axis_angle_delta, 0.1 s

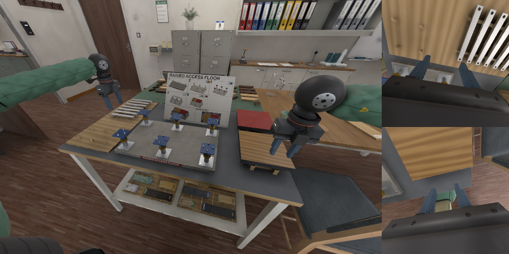R 499 -219 123, 0 0 -100, -3 -100 0, 42. L 694 574 125, -1 0 -100, 100 -3 0, 68. Base. Camera 145 20 453, 78 17 -60, 21 -98 0

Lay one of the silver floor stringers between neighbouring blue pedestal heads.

right position: 0.0 0.0 0.0; rotation: 1.00 0.07 -0.03 0.1
left position: 3.8 3.2 -1.7; rotation: 0.12 -0.99 0.00 0.4
